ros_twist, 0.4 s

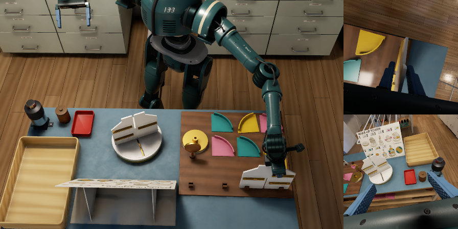R 358 -260 406, 66 51 -56, 60 -80 -2, 110. L 372 727 167, -14 21 -97, 85 53 0, 26. Base. Camera 1139 787 1527, -46 -33 -82, -56 83 -2

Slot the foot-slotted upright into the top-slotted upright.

right_twist: {linear: {x: 0.000, y: 0.000, z: 0.000}, angular: {x: 0.00, y: 0.00, z: 0.00}}
right_gripper: {position: 0.110}
left_twist: {linear: {x: 0.000, y: 0.000, z: -0.001}, angular: {x: 0.00, y: 0.00, z: 0.00}}
left_gripper: {position: 0.002}
cmd_vel: {linear: {x: 0.000, y: 0.000}, angular: {z: 0.000}}
